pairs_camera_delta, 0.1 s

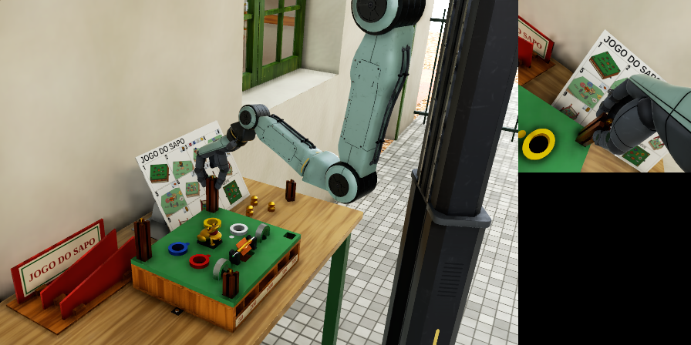R -143 29 1513, -6 91 42, -87 -26 43, 22, tips 19 35 148, 31 76 150, 8 76 149, -14 51 67. Base. Camera 857, 4 -91 -42

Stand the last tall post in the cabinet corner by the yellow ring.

position x=+0 y=+3 z=+1 rotation rx=-0.1 ry=+0.0 rz=-0.1 grip=-1 thumb thumb_x=+0 thumb_y=-1 thumb_z=+0 index index_x=+0 index_y=+1 index_z=+0 middle middle_x=+0 middle_y=+1 middle_z=+0 ring ring_x=+0 ring_y=+0 ring_z=+0 | base forward=+0 left=+0 turn_left=+0.0
